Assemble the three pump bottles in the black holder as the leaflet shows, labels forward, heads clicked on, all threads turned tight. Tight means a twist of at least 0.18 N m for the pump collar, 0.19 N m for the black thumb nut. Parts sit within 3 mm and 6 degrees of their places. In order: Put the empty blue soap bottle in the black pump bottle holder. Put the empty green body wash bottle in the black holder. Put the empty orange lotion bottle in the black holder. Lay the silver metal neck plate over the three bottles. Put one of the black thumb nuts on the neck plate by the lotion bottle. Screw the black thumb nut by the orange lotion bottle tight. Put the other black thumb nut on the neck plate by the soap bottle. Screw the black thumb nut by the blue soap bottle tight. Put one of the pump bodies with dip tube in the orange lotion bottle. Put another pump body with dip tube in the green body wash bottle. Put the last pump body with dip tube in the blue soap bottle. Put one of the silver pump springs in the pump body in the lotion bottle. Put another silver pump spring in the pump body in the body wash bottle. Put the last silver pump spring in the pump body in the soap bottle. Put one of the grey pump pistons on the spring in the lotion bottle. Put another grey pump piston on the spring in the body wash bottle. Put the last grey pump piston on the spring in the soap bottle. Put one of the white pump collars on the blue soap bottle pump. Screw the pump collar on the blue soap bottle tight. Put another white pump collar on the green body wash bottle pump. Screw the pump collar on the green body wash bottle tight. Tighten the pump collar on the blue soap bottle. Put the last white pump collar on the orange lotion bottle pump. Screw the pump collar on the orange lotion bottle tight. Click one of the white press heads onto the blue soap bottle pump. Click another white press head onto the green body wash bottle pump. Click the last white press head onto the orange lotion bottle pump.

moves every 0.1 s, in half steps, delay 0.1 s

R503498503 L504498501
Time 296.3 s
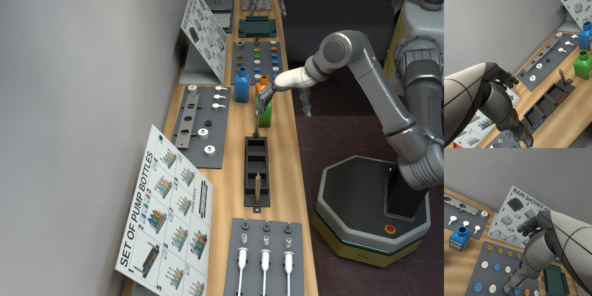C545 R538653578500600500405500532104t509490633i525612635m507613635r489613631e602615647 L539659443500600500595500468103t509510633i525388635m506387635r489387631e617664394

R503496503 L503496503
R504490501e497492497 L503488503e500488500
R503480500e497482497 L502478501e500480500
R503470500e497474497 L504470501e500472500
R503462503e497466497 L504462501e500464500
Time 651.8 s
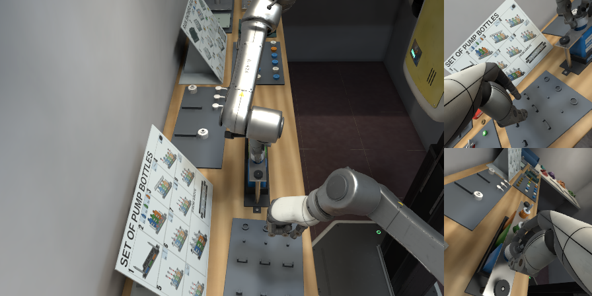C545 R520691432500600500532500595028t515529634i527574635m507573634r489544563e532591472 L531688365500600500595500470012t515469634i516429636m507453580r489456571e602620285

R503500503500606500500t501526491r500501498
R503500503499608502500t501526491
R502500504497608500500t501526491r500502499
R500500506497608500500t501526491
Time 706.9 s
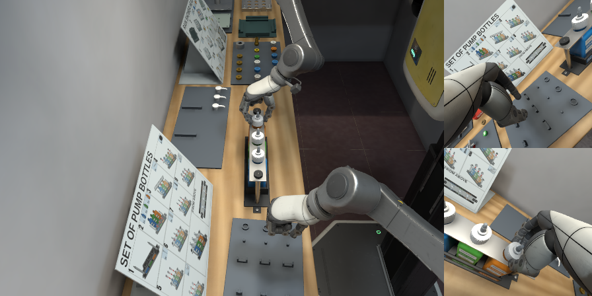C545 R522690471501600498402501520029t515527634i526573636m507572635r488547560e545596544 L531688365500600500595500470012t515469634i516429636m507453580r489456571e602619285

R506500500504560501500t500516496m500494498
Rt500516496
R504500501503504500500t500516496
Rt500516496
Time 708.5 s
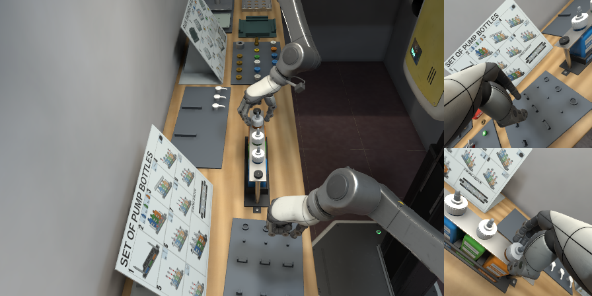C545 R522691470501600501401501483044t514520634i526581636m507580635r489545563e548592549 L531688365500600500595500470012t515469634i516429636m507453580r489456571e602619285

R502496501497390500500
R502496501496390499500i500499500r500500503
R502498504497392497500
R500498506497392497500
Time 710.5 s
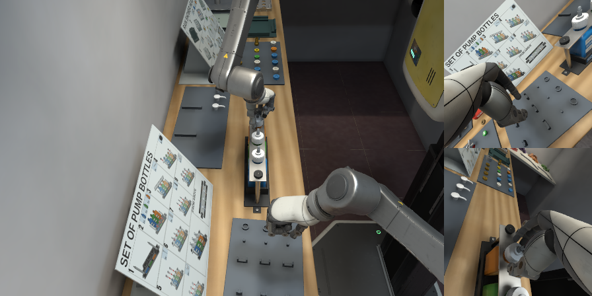C545 R522691470501600499541501591046t514520634i526581636m507582635r489544571e531575496 L531688365500600500595500470012t515469634i516429636m507453580r489456571e602619285

R502498501502392501500
R503498503502400501500
R504498501502436501500
R504498498
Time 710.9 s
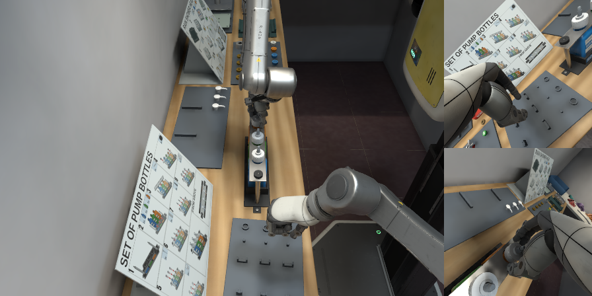C545 R522691471501600500464500593046t514520634i526581636m507582635r489544571e532568491 L531688365500600500595500470012t515469634i516429636m507453580r489456571e602619285

R503498500500496500500
hold
hold
Rt500501500i500497499m500499500
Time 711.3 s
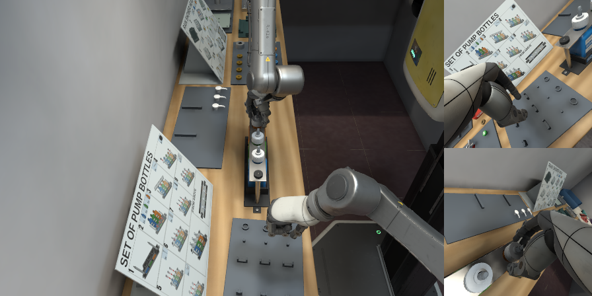C545 R522691470501600500454500589046t514520634i526581636m507582635r489544571e533567490 L531688365500600500595500470012t515469634i516429636m507453580r489456571e602619285

Rt501505500i500494499m500495500
Rt501508500i500491500m500492500
Rt502510500i500490500m500490500
Rt500502500i499500500m500499500
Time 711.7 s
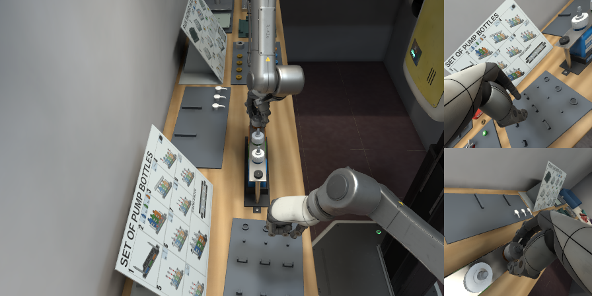C545 R522690470501600500454500589034t514525634i526575635m507576635r489544571e533567490 L531688365500600500595500470012t515469634i516429636m507453580r489456571e602619285

Rt500510498i499497499m500498499r500500499
Rt502521494i498492497m500494497r500500497
Rt502526492i499487497m499489496
R502500501499508502500t501520494i499488497m499491497r500500497
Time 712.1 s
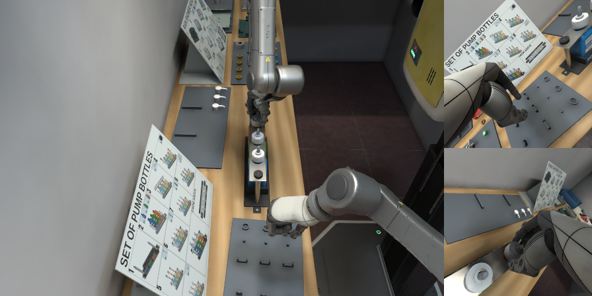C545 R522691470501600500454500589029t515529633i525575635m507573634r489544569e533567490 L531688365500600500595500470012t515469634i516429636m507453580r489456571e602619285

R502500501499544502500t501516496r500500497
R502500501500580500500t501516496m500492498r500500497
R502500501500598500500t501520495i498487497m500491498r500500497
R500500503500602500500t501523493i498486496m500490497r500501497
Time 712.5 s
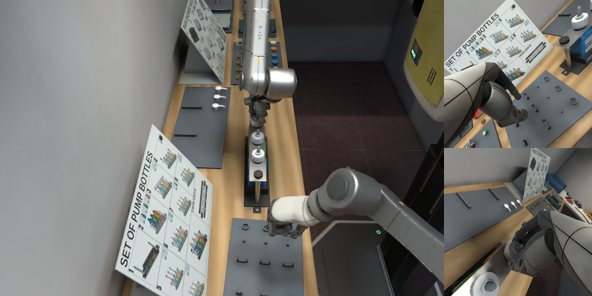C545 R522691470500600500484500599029t515528634i526574635m506572634r489544566e532571492 L531688365500600500595500470012t515469634i516429636m507453580r489456571e602619285

R502500501498602499500t502526492i498485496m500489496r500501497
R502502501498602499500t502526492r500501497
R503502503500602500500t501526492r500501498e501542548
R502500504500602500500t501526491
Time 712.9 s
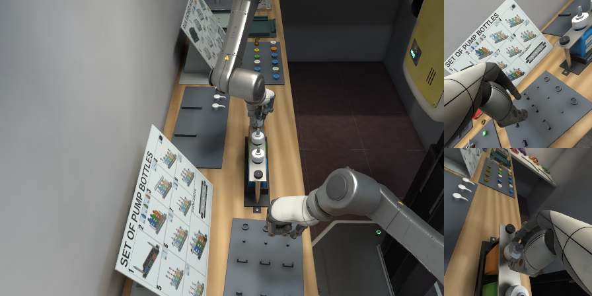C545 R522691470500600501565499576028t515528634i526574635m507571635r489545562e531583504 L531688365500600500595500470012t515469634i516429636m507453580r489456571e602619285

R500500503499602502500t501526491r500502499
R502502504497602500500t501526491
R502500504497604500500t501526492e519520579
R502500504499604502500t501526492
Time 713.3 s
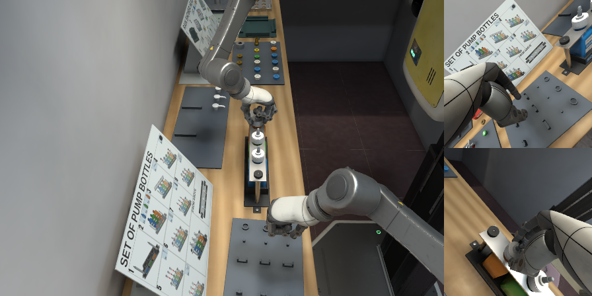C545 R522691470500600500600500509028t515529634i526574635m507572635r489547560e534588519 L531688365500600500595500470012t515469634i516429636m507453580r489456571e602619285

R503502503500602500500t501526492
R505500504497602500500t501526492
R503502505497602500500t501526491
R503502505497602500500t501526491m500490496
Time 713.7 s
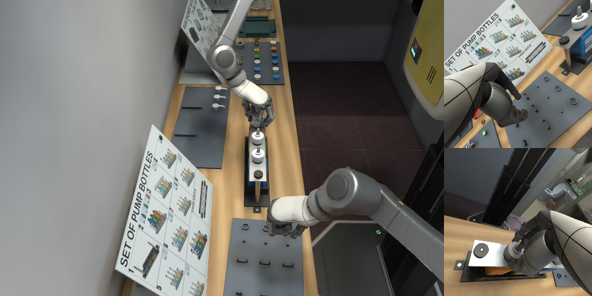C545 R522691470500600501584500445028t515528634i526573635m507571634r489547560e539589533 L531688365500600500595500470012t515469634i516429636m507453580r489456571e602619285

R505500504499604502500t501526491e548492577
R505500504499604502500t501526492
R506500502499602502500t501526492
R506500502499602502500t501526492
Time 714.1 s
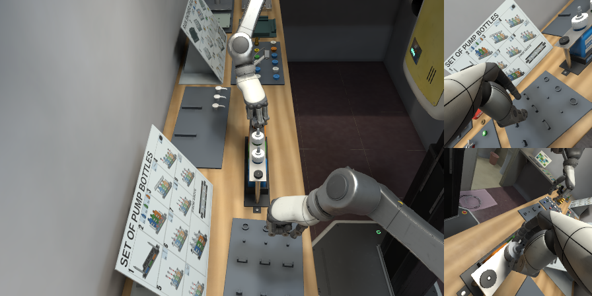C545 R521691470501600501521501402028t515528634i526573635m507571634r489547560e549586549 L531688365500600500595500470012t515469634i516429636m507453580r489456571e602619285

R506500502499604502500t501526491
R507500501499602502500t501526492
R506500500499602502500t501526492e489496482
R504500498499602502500t500526492e494536495
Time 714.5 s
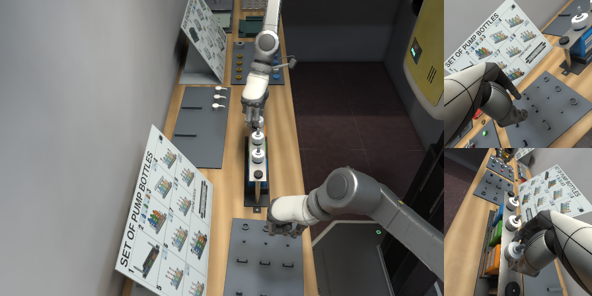C545 R521691470501600499439500421028t515528634i526573635m507571634r489547560e550580551 L531688366500600500595500470012t515469634i516429636m507453580r489456571e602619285

R506500502502602501500t500527491e499576507
R507500504504604501500t501527491i498487496
R507502504504604501500t501527491
R507500498503596503500t501527491m499492497e461554441
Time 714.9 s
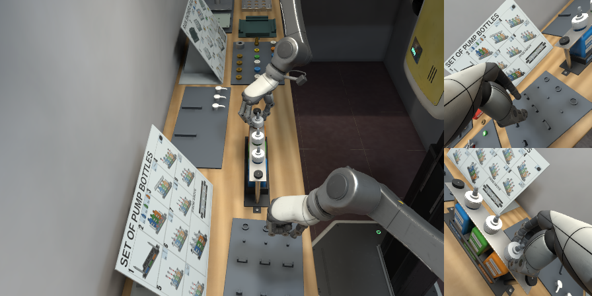C545 R522691471501600499403501476028t515528634i527573635m507570634r489547560e550591551 L531688366500600500595500470012t515469634i516429636m507453580r489456571e602619285

R505500494503560503500t500526492i497485496m499496499
R504498493502522501500t500526491
R502498494502506501500t500525491
Rt500525491i496484495
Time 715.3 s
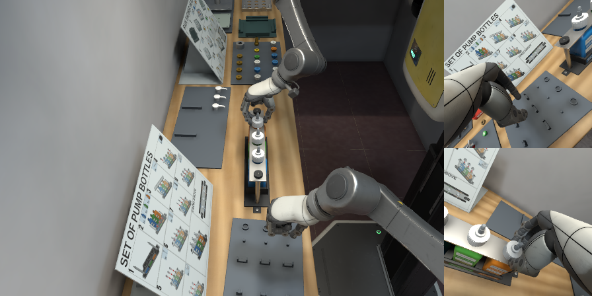C545 R522691471500600500402501521025t515529633i528574635m506568633r489547560e545598544 L531688365500600500595500470012t515469634i516429636m507453580r489456571e602619285

Rt500525492
Rt500519495i497487497m500496499
Rt500506498i499496499m500499499
Rt500500499i500501500m500501500
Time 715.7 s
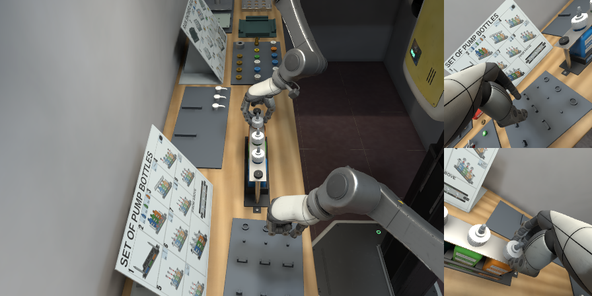C545 R522691471500600500402500521026t515529634i528574635m506568634r489547560e545598543 L531688366500600500595500470012t515469634i516429636m507453580r489456571e602619285

Rt500500499
Rt500499500i500501500m500501500
Ri500501500m500501500
Rt500498500i500503500m500503500
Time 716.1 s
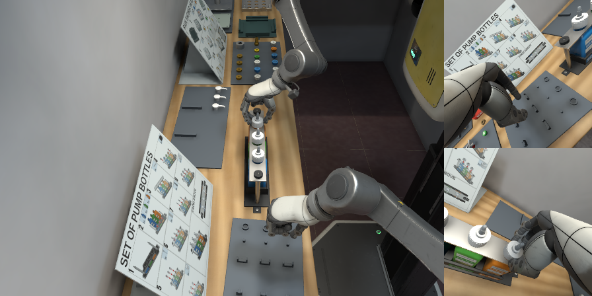C545 R522691471500600500402500522030t515527633i528576636m506570634r489547560e545599543 L531688365500600500595500470012t515469634i516429636m507453580r489456571e602619284

Rt499494500i499506500m500509501r500499503
Rt499492501m501513502r500497507
Rt499495501i498503500r500497507
Rm501504501r500498507
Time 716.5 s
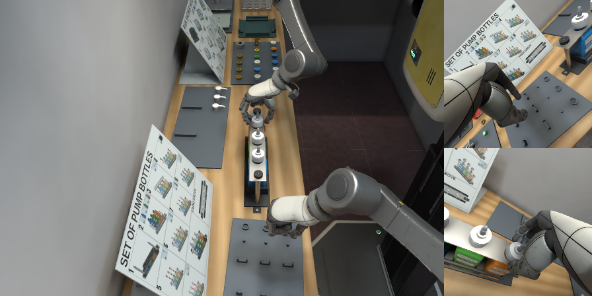C545 R522691470500600500402500522042t514522633i527581636m506578635r489546563e545599543 L531688365500600500595500470012t515469634i516429636m507453580r489456571e602619284

hold
Rm500499500r500500503
Rm500499500
Rr500500501
hold
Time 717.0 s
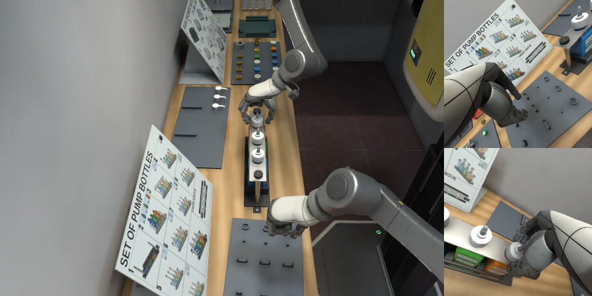C545 R522691470500600500402500522046t513520634i526582636m507582635r489544571e545599543 L531688365500600500595500470012t515469634i516429636m507453580r489456571e602619284

hold
Rt501504500i500496500m500496500
Rt501507500i500493500m500493500
Rt502510500i500490500m500490500
Rt502510500i500494500m500495500
Rt500501500i500494500
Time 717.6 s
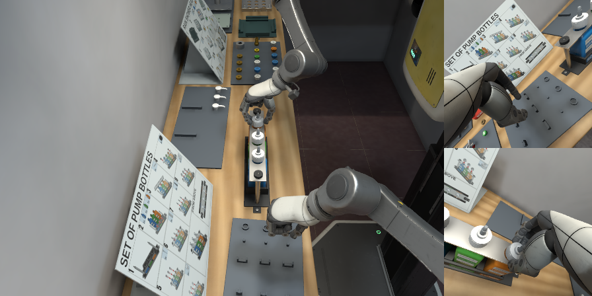C545 R522691470500600500402500522031t515527635i526574636m507574636r489544571e545599543 L531688365500600500595500470012t515469634i516429636m507453580r489456571e602619285

Rt500505499i499497499m500496499
Rt501515496i498491498m500491497r500500498
Rt503527491i498488496m499487495r500500497
R500498503500524500500t503529490i498486495m499486494r500500497
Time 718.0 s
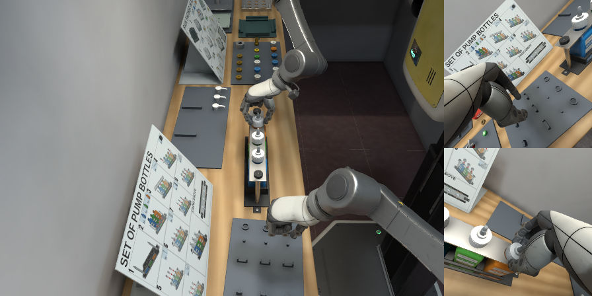C545 R522691470500600500402500522029t515528634i526573636m507573635r489544569e545599543 L531688365500600500595500470012t515469634i516429636m507453580r489456571e602619285

R499498504500568500500t503529490i498485495m499485494r500500497e480528459
R503498503500572500500t503528491r500500497
R503498503503540500500t503529490i497486496r500500497
Rt503529490r500500497
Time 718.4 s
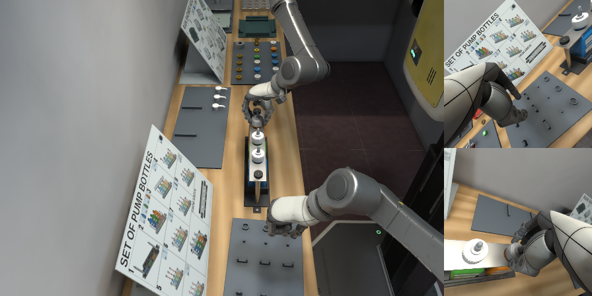C545 R522691470500600499417501556028t515528634i527571635m506573635r489544566e542603537 L531689365500600500595500470012t515469634i516429636m507453580r489456571e602619285

R503498505t503529490i497488497r500501497
R503498505500502500500t503529490r500501497
Rt501515496i498494498m500492497r500500499
Rt500499500i500500499m500499500r500499502
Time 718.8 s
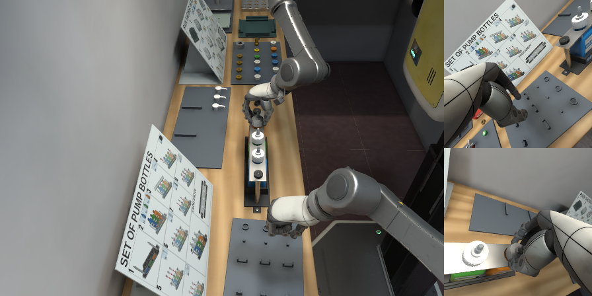C545 R522691470501600500418500558028t515527634i527570635m506573635r489544562e541604536 L531688365500600500595500470012t515469634i516429636m507453580r489456571e602619285

Rm500501500
Ri500501500
Rt500501500i500501500m500501500
Rt500500499m500501500
Rt499496499i499505500m500505500
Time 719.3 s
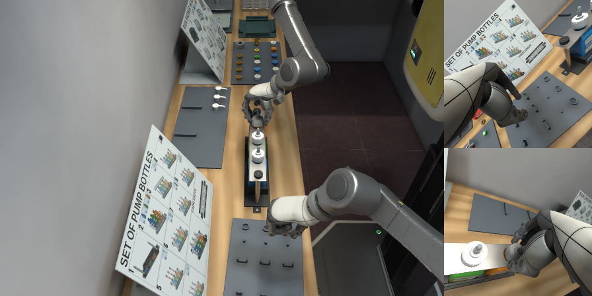C545 R522691471501600500419500558032t514525634i528572635m506574635r489544565e542604536 L531688365500600500595500470012t515469634i516429636m507453580r489456571e602619285

Rt499493500i499510501m500508500r500500503
Rt499494500i499509501m500506500r500500505
Rt500498500i499505500r500500505
hold
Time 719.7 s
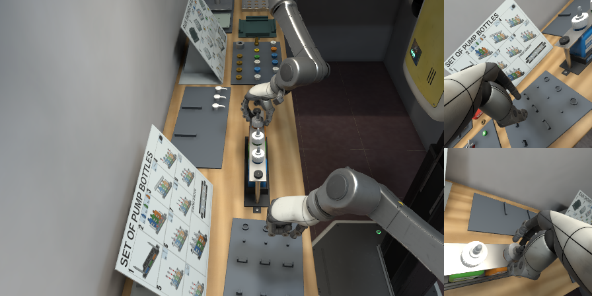C545 R522691471501600500419500559047t513519634i526582636m506581635r489543568e542604536 L531688365500600500595500470012t515469634i516429636m507453580r489456571e602619285

Rt500501500r500500502
hold
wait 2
R503480503t500501500i500499500m501498500
R500460506500498500500t500503500
